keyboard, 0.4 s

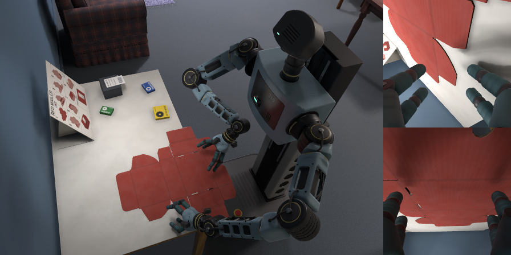R 130 1150 736, -58 79 -22, 33 -2 -94, 112, tips 19 -66 132, 19 66 131, -19 66 131, -19 -66 131. L -9 1154 465, -66 61 43, 21 71 -67, 53, tips 19 34 131, 19 -35 131, -19 -35 131, -19 35 131. Base. Camera 1839, 4 79 62, 100 -5 0

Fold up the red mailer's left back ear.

R> d1 f27 s2 L> a13 f1 s16 i11 e2 j1 x3 thumb 0 -1 0
